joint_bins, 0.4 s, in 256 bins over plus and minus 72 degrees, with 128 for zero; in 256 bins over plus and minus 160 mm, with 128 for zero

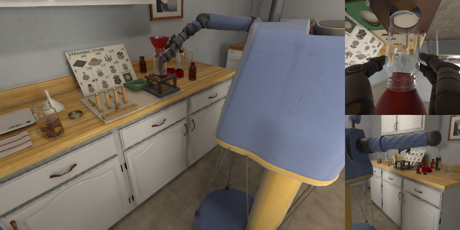R joints 111 72 -97 132 -35 10 9, 665 -154 1152, 38 76 -52, -89 45 1, 77, tips 0 -51 176, 15 49 178, -15 48 178. Torso joints 622. Base. Camera -36 776 1426, 48 -71 -52, -84 -54 -2

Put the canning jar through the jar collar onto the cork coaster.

128 127 128 128 127 128 129 104 128 128 128 128 128 128 128 128 128 128 128 128 128
